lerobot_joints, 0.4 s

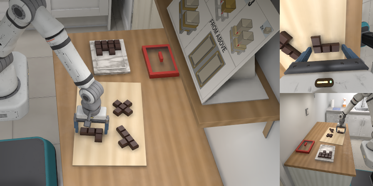R joints 39 26 118 0 36 -118, 415 -287 888, 0 0 -100, -98 19 0, 104. Torso joints 472. Base. Camera 294 -1388 2303, 18 66 -73, 98 -18 8
{"j1.pos": 39.0, "j2.pos": 25.5, "j3.pos": 118.2, "j4.pos": 0.2, "j5.pos": 36.3, "j6.pos": -118.4, "grip.pos": 94, "t1.pos": 471.9, "forward.pos": 0.0, "left.pos": 0.0, "turn_left.pos": 0.0}

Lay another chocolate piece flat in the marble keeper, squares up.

{"j1.pos": 39.0, "j2.pos": 25.5, "j3.pos": 118.1, "j4.pos": 0.1, "j5.pos": 36.4, "j6.pos": -118.4, "grip.pos": 78, "t1.pos": 471.9, "forward.pos": 0.0, "left.pos": 0.0, "turn_left.pos": 0.0}
